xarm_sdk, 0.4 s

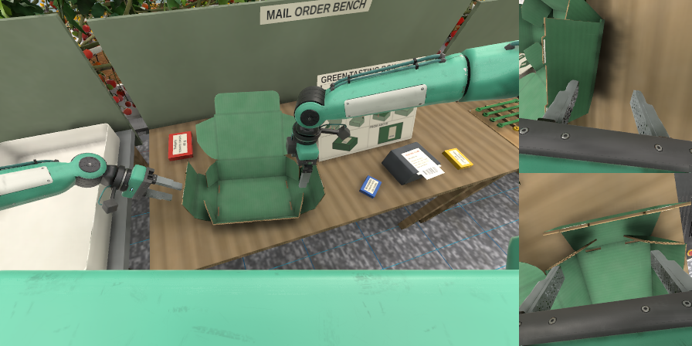R 500 -118 127, -7 -1 -100, -99 -8 7, 110. L 444 264 80, 8 -77 -64, -5 64 -77, 66. Base. Head 0 55. Camera 127 1 637, 57 0 -82, 0 -100 0
right.set_servo_cartesian([500.0, -117.7, 127.3, 175.8, -0.2, -85.6])
right.set_gripper_position(850)
left.set_servo_cartesian([443.9, 264.4, 80.4, -129.7, 0.5, -174.8])
left.set_gripper_position(511)
base.move(0.0, 0.0, 0.0)
head.move(0.0, 55.0)

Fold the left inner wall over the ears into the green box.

right.set_servo_cartesian([504.7, -118.1, 113.2, 174.7, -0.2, -85.9])
left.set_servo_cartesian([441.4, 273.7, 82.0, -131.4, 4.2, -170.6])
left.set_gripper_position(596)
base.move(0.0, -0.1, 0.0)
